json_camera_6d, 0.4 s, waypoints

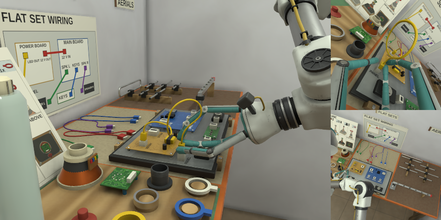R 41 70 586, -83 29 47, 29 -50 82, 15, tips 0 -29 198, 9 2 199, -4 1 197. Base. Camera 1042, 1 -96 -29
{"arm": {"position": [0.041, 0.070, 0.586], "rotation": [-0.471, -0.818, -0.330, 0.287, -0.496, 0.819], "gripper": 0.015, "thumb": [0.000, -0.029, 0.198], "index": [0.009, 0.002, 0.199], "middle": [-0.004, 0.001, 0.197]}, "base": [0.000, 0.000, 0.000]}

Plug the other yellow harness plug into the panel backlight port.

{"arm": {"position": [0.042, 0.072, 0.585], "rotation": [-0.473, -0.817, -0.331, 0.283, -0.497, 0.820], "gripper": 0.024, "thumb": [0.000, -0.030, 0.200], "index": [0.008, 0.004, 0.200], "middle": [-0.015, 0.006, 0.202]}, "base": [0.000, 0.000, 0.000]}
